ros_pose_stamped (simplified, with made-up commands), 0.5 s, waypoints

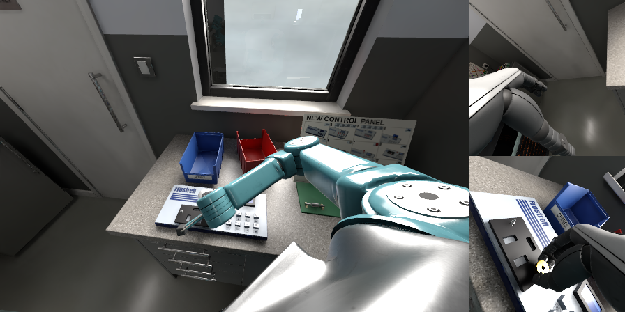R 383 -149 57, 0 0 -100, 95 -31 0, 17, tips 14 29 125, 23 63 125, 6 60 125. L 419 320 352, 0 0 -100, -100 0 0, 96, tips 15 12 123, 21 -106 124, 4 -106 125. Base. Head -37 41. Camera 104 -51 565, 60 -45 -66, -60 -80 0
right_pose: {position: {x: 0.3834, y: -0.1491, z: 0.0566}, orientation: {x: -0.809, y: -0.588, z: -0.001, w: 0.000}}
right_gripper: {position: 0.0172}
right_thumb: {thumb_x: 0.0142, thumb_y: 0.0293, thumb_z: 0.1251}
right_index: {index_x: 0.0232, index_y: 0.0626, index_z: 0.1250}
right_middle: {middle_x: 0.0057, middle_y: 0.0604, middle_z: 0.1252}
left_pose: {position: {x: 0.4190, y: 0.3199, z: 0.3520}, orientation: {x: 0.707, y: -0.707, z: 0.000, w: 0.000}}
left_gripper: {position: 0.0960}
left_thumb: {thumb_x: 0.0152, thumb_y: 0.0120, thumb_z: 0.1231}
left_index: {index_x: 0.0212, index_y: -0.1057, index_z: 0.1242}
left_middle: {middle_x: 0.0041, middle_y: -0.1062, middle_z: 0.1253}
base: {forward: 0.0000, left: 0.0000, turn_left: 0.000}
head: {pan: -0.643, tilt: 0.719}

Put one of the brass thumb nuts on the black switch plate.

right_pose: {position: {x: 0.3832, y: -0.1478, z: 0.0576}, orientation: {x: -0.759, y: -0.651, z: 0.001, w: 0.000}}
right_gripper: {position: 0.0228}
right_thumb: {thumb_x: 0.0172, thumb_y: 0.0287, thumb_z: 0.1234}
right_index: {index_x: 0.0243, index_y: 0.0682, index_z: 0.1240}
right_middle: {middle_x: 0.0066, middle_y: 0.0658, middle_z: 0.1236}
left_pose: {position: {x: 0.4193, y: 0.3202, z: 0.3518}, orientation: {x: 0.707, y: -0.707, z: 0.000, w: 0.000}}
